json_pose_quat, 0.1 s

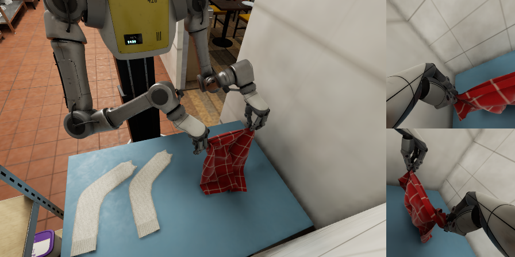R 564 33 1099, 17 10 -98, 84 50 20, 0, tips 17 43 136, 26 55 136, 7 51 135, -11 51 132. L 568 293 1095, 19 3 -98, -96 -18 -20, 0, tips 17 -42 135, 26 -55 135, 7 -54 136, -11 -51 132. Base. Camera 872 -219 1642, -54 38 -75, 48 87 10
{"right": {"position": [0.564, 0.033, 1.099], "rotation": [0.052, 0.491, 0.866, 0.086], "gripper": 0.000, "thumb": [0.017, 0.043, 0.136], "index": [0.026, 0.055, 0.136], "middle": [0.007, 0.051, 0.135], "ring": [-0.011, 0.051, 0.132]}, "left": {"position": [0.568, 0.293, 1.095], "rotation": [0.075, -0.766, 0.635, -0.064], "gripper": 0.000, "thumb": [0.017, -0.042, 0.135], "index": [0.026, -0.055, 0.135], "middle": [0.007, -0.054, 0.136], "ring": [-0.011, -0.051, 0.132]}, "base": [0.000, 0.000, 0.000]}

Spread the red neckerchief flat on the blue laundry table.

{"right": {"position": [0.604, 0.026, 1.135], "rotation": [0.062, 0.499, 0.858, 0.101], "thumb": [0.019, 0.065, 0.128], "index": [0.023, 0.043, 0.132], "middle": [0.006, 0.046, 0.133]}, "left": {"position": [0.610, 0.285, 1.131], "rotation": [0.089, -0.766, 0.632, -0.074], "thumb": [0.019, -0.062, 0.128], "index": [0.023, -0.046, 0.132], "middle": [0.006, -0.048, 0.132]}}
